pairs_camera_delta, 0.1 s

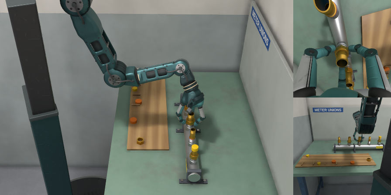R 186 94 1597, -1 80 60, -72 -42 55, 40, tips 0 -29 152, 24 14 152, -25 14 152. Base. Camera 1960, 0 -80 -60

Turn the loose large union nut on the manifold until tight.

position x=+0 y=+0 z=+0 rotation rx=+0.0 ry=-16.2 rz=-12.6 grip=-11 thumb thumb_x=+0 thumb_y=+5 thumb_z=-1 index index_x=-7 index_y=-4 index_z=-2 middle middle_x=+7 middle_y=-4 middle_z=-2 | base forward=+0 left=+0 turn_left=+0.0
